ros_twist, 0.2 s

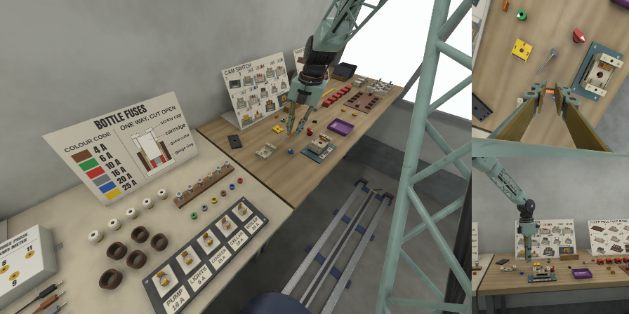R 770 209 94, 1 2 -100, -22 -98 -2, 22. Base. Camera 55 238 602, 65 24 -72, 35 -94 0

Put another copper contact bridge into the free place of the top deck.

twist: {linear: {x: 0.008, y: -0.230, z: 0.039}, angular: {x: -0.01, y: -0.02, z: -0.45}}
gripper: {position: 0.018}
cmd_vel: {linear: {x: 0.000, y: 0.000}, angular: {z: 0.00}}
